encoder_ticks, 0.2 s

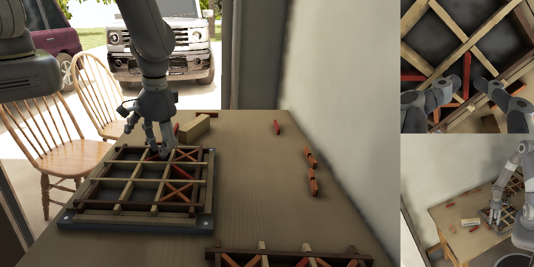R joints 68 38 31 136 -53 24 -98, 335 -197 62, -1 10 -100, -9 99 10, 18, tips 0 -22 176, 30 122 159, 0 20 178, -30 121 160. Torso joints 879. Base. Camera 92 -755 396, 51 74 -44, 82 -58 -3
2824,2481,2400,3598,1443,2316,936,18,0,-22,176,30,122,159,0,20,178,-30,121,160,879,0,0,2048

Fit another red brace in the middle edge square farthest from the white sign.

2850,2468,2477,3554,1478,2411,848,19,0,-22,176,30,124,157,0,20,178,-30,124,157,879,0,0,2048
